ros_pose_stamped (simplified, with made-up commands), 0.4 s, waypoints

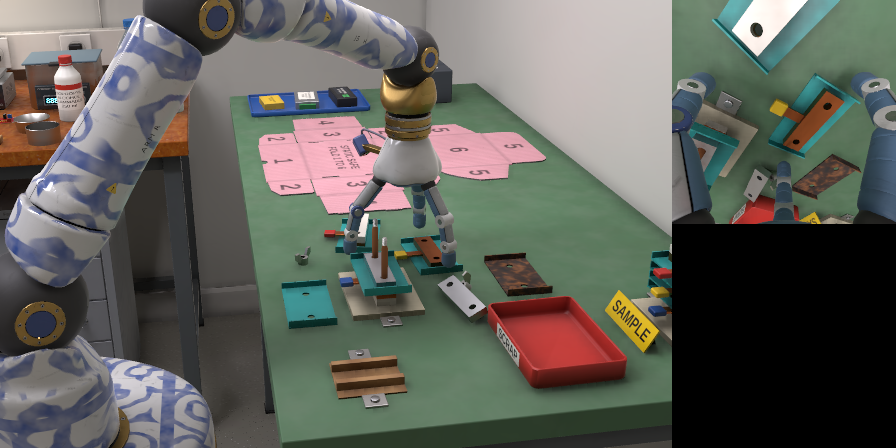R 505 240 880, 0 0 -100, 100 4 0, 137, tips 0 -77 147, 66 38 147, -66 38 147. Base. Camera 253 -830 1362, 13 91 -38, 99 -15 -2
pose: {position: {x: 0.5048, y: 0.2401, z: 0.8800}, orientation: {x: -0.692, y: -0.722, z: 0.002, w: 0.000}}
gripper: {position: 0.1373}
thumb: {thumb_x: 0.0000, thumb_y: -0.0773, thumb_z: 0.1466}
index: {index_x: 0.0664, index_y: 0.0377, index_z: 0.1470}
middle: {middle_x: -0.0661, middle_y: 0.0381, middle_z: 0.1469}
base: {forward: 0.0000, left: 0.0000, turn_left: 0.000}

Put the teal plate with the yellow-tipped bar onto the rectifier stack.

pose: {position: {x: 0.5044, y: 0.2395, z: 0.8646}, orientation: {x: -0.692, y: -0.722, z: 0.001, w: 0.000}}
gripper: {position: 0.1377}
thumb: {thumb_x: 0.0000, thumb_y: -0.0778, thumb_z: 0.1467}
index: {index_x: 0.0670, index_y: 0.0380, index_z: 0.1470}
middle: {middle_x: -0.0660, middle_y: 0.0382, middle_z: 0.1470}
base: {forward: 0.0001, left: 0.0000, turn_left: 0.000}
